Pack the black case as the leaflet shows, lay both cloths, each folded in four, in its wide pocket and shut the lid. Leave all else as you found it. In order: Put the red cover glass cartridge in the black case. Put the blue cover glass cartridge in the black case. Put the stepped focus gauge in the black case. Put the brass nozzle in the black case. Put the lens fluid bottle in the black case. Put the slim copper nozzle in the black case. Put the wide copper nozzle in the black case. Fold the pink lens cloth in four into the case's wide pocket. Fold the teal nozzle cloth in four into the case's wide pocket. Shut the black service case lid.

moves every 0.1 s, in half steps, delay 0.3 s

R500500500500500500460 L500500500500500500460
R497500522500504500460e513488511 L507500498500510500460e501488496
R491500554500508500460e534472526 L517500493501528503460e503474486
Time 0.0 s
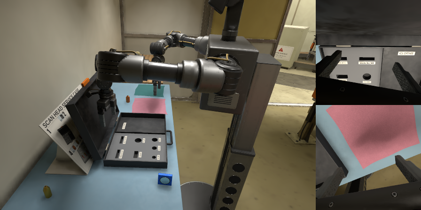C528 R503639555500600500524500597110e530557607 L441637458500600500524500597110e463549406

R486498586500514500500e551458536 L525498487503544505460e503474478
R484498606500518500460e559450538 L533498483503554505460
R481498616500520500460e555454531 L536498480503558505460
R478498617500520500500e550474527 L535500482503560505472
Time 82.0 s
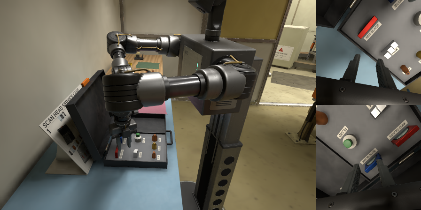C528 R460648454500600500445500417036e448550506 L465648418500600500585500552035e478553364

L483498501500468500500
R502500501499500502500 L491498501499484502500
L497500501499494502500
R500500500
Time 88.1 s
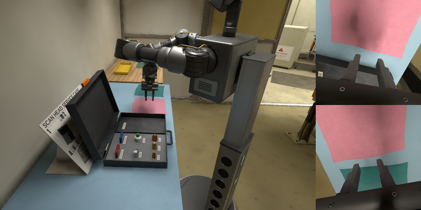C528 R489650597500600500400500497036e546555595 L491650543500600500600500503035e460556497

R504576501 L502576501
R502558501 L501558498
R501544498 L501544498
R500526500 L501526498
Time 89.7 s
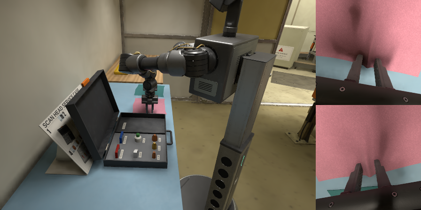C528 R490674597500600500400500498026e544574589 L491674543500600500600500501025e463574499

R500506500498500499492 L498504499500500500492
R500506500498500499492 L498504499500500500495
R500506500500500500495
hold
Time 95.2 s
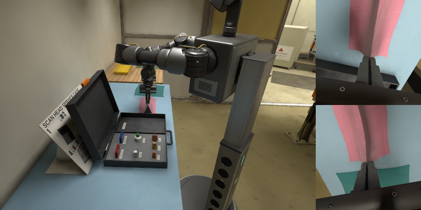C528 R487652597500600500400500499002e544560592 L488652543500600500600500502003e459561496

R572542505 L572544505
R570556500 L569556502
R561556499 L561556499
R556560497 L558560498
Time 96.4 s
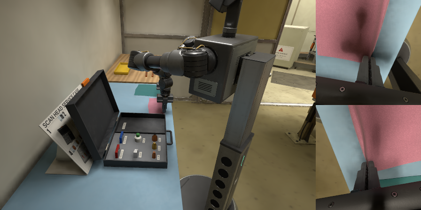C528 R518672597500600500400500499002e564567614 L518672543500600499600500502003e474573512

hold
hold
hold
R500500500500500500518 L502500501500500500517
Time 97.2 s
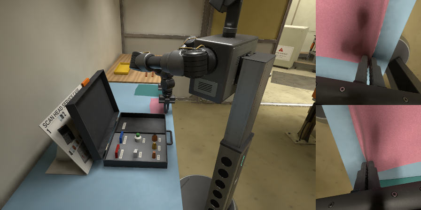C528 R520673597500600500400500499002e566568616 L520673543500600499600500502014e476575513

hold
R504500499 L504500499
R523498499 L523498501
R542494501 L542494501502500501500
R544476502499500502500 L544476502
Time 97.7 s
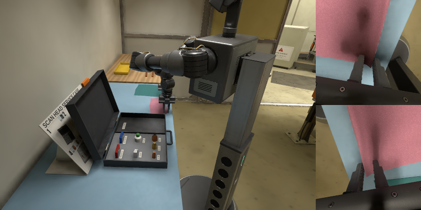C528 R520673597500600500400500499020e566568616 L520673543500600499600500502020e476575513

R533456502 L534456501
R509436499500502500500 L506436500500502500500
R487428494500508500500 L482430503501508498500
R477440480498526499500 L461442515503526499500
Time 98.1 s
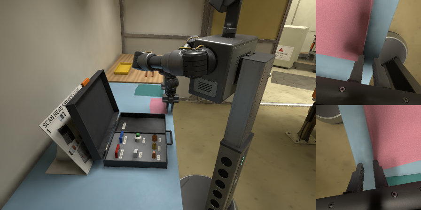C528 R527670597500600500400500499020e570567620 L527670544500600500600500502020e480575516

R481464468494546498532e489484494 L453464527504546499532e476452484
R487482464492556499500e493498496 L457482534506558500500e482466485
R492490466493560502500 L460490537507558498500e480474483
R495494465493558502500 L463494536507558498500
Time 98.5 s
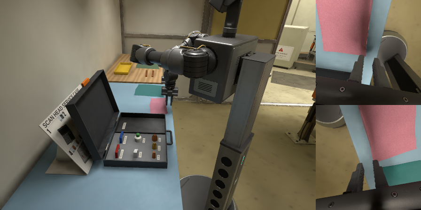C528 R525658595499600499401499511020e572559622 L523658545501600502599500490020e477565516

R494494462493558502500 L461492535507560498500
R493494464495558503500 L461494534505560497500
R493494464494560504500 L461492534506558496500
R491494463494560504500 L463494534506558496500
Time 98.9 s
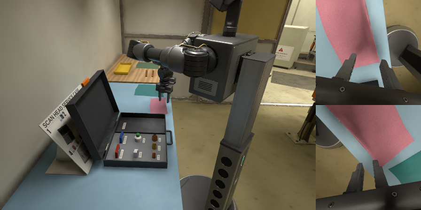C528 R523656588497600494413500550023e571559621 L515656553503600505587500450052e473559513

R493494464496560505500 L463494534504560495500
R492494466496558505500 L463494534504560495500e504478506
R492492466496558507500e490506492 L463492534504560495500
R492494466498558506500 L464492532504558495500
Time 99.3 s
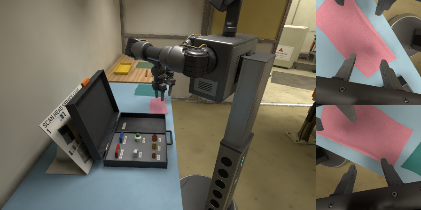C528 R521654580491599493441500581052e571563621 L508654560509599506560500420052e471556511

R492492468498556506500 L467492531502556494500
R494496473499546504500 L471496524502546494500
R496496480499534504500 L477496520501534496500
R499498489499518502500 L488498511501518498500
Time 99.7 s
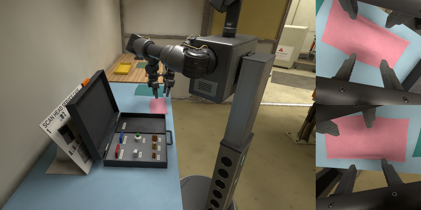C528 R520653574485599497478500598052e569565619 L500653567515599503522500403052e473552513

hold
hold
R500500500500500500500
hold
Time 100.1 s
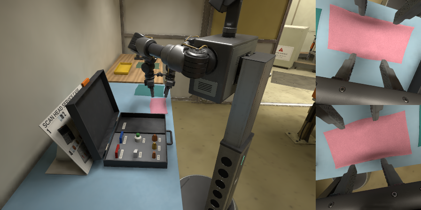C528 R519652570483598499499500600052e566566617 L496652570518598500502500400052e476551516

R498518499 L498516499
R495548503 L497546501
R494576504 L499576504
R496588505 L498590506
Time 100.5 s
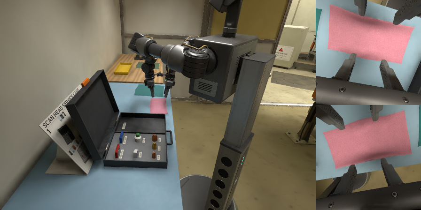C528 R519652570483598499499500600052e566566616 L497652570518598501502500400052e476552516

R499580504e504552489 L497582503
R500562500 L500562500e513558504
R499536497501500503500 L500536500
R501516498 L501516498
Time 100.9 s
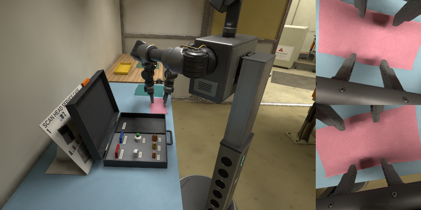C528 R518668571483599499499500600052e566576615 L496668571518598500502500400052e479562518

hold
hold
hold
hold
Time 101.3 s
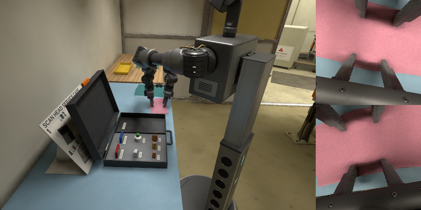C528 R518674571482598500499500600052e567581614 L496674571518598501502500400052e481570519

hold
R501504503501500498490 L498504499500502500490
R501504503501500498490 L498504499500502500490
R501504503501500498490 L498504499500500500490
R500504500500500500490 L500504500500500500490
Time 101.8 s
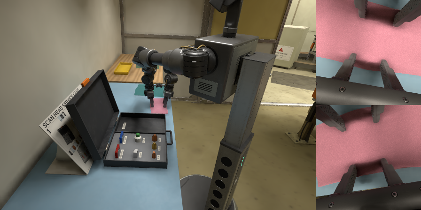C528 R518674571482598499499500600052e567581614 L496674571518598500502500400052e481570519

R500504500500500500490 L500504500500500500490
R502504501500500500490 L500504500500500500490
R502504501500500500490 L499504502500500500490
R502504501500500500490 L497504501500500500490
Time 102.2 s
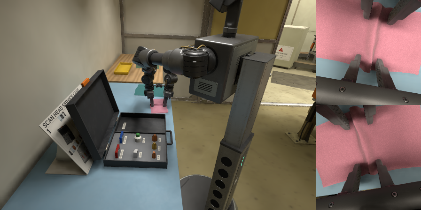C528 R518674571482598500499500600031e567581614 L496674571518598500501500400032e481570519

R500504500501500498490 L500504500500500500490
R500504500501500498493 L500504500500500500494
R500504500500500500494 L498504499500500500494
R502506501 L498504499500500500495
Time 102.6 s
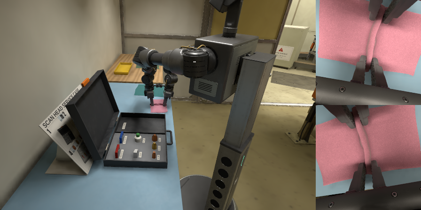C528 R518674571482598500499500600012e567581614 L496674571517598500501500400013e481570519

L498504499500500500495
R502504501
hold
R502506501499498497490
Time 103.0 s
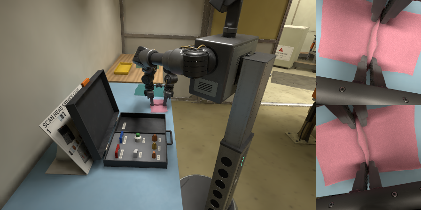C528 R518674571482598500499500600006e567581614 L496674571518598500501500400009e481570519

hold
hold
hold
hold
R502470501501502498500 L500470500
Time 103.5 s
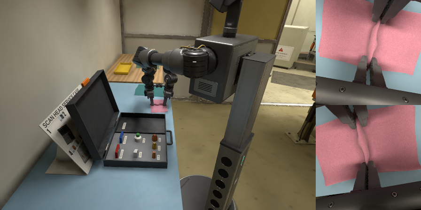C528 R518674571482598500498500600003e567581614 L496674571518598500501500400009e481570519

R502434501 L500434500499498502500
R500398500501498498500 L501398498
R503386497501492498500e490412511 L505386491500494500500
R509384490500478500500e494388513 L513384475500478500500
R516396484500464500500e499392510 L520394458500462500500
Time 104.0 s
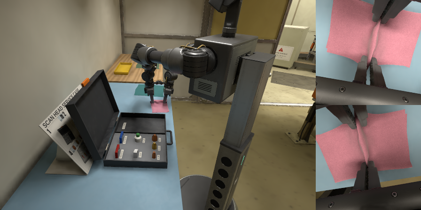C528 R518666571483598500499500600003e566578614 L496666571517599500502500400008e479565518

R521424480501448498500 L530422442500448500500
R522452478501440498500 L536450436501440498500e454474443
R522468478499436497500 L541468434499436497500e463490452
R520476477498436499500 L542474436499438497500e471496461
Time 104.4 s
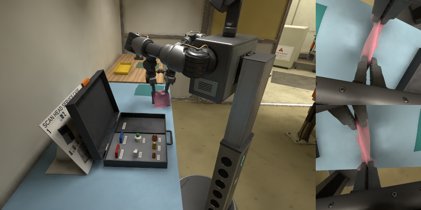C528 R520644569482598497481500598003e565558617 L499644565516599504520501402008e471550511

R517476474498436499500 L547478435499436497500e478498470
R514480471500440500500 L545480439500440500500
R511482474500448500500 L538482449500448500500
R508486482500460500500 L530486461500462500500
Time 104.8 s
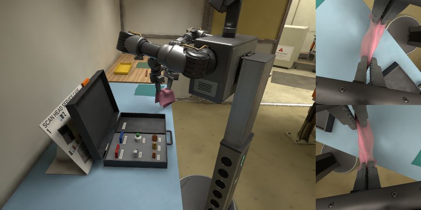C528 R524637565486599490440500580003e567551618 L507637552513599511560501420008e463547501

R505494491500478500500 L517494480499478497500
hold
hold
hold
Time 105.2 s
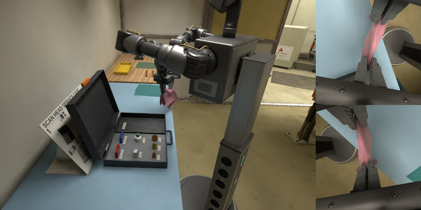C528 R526634560491599486417500556003e566548617 L514634542509598515583501444006e462545498

L501500498
hold
hold
L503500499
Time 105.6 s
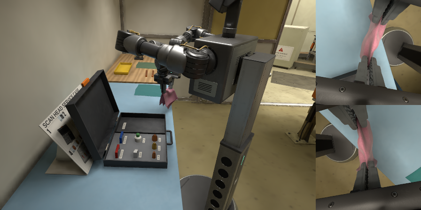C528 R526634560491599486417500555003e566548617 L514634542509598515584500445006e462545498

hold
hold
hold
hold
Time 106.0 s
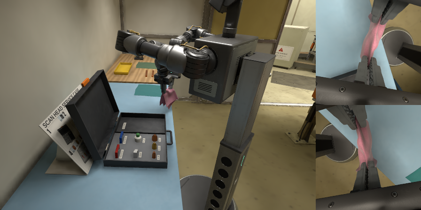C528 R526634560491599486417500555003e566548617 L515634542509598515584500445006e462545498

hold
B500500502
B499500510
B498500524
R499498497 L499500497 B497500539
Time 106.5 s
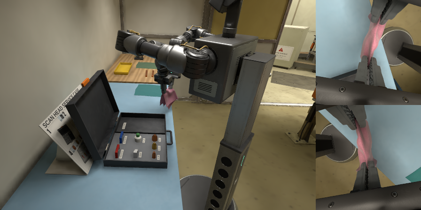C528 R526634560491599486417500555003e566548617 L515634542509598515584500445006e462545498

R497498495 B496500553
B494500563
R497500495 L497500495 B493500572
R501500496500498500500 B493500577
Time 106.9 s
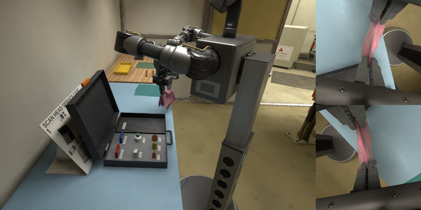C528 R521634554492599485413500549003e559548615 L511634536508598515588500452006e461545490

B493500579
B493500579
B493500576
B494500570
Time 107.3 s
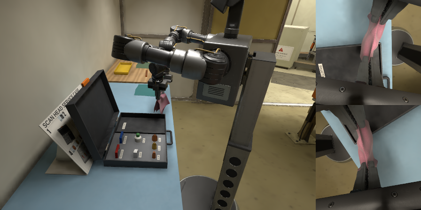C528 R510634535495599484404500530003e536548603 L504634515505598517595500470003e464545462

L502498501 B494500561
B495500549
R501498504 B496500537
L501500504 B498500522
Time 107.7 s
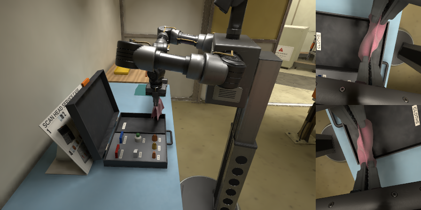C528 R503634515499599483400500509003e513548586 L501634494502598518600500491003e474545433

hold
R499502504
hold
R501500503500502500500
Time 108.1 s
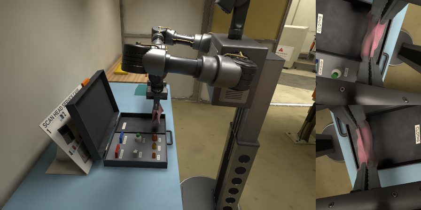C528 R502634506500599483400500500003e504548576 L502634484500598518600500500003e481545419

hold
R501498498500500500500
L500500500
R500500500
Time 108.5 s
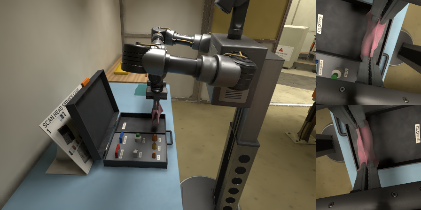C528 R502634506500599483400500501003e504548576 L502634485500598518600500500003e481545419

hold
hold
hold
hold
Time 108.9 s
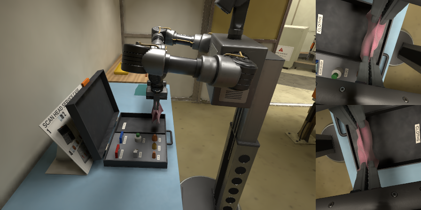C528 R502634506500599483400500501003e504548576 L502634485500598518600500500003e481545420

hold
hold
hold
hold
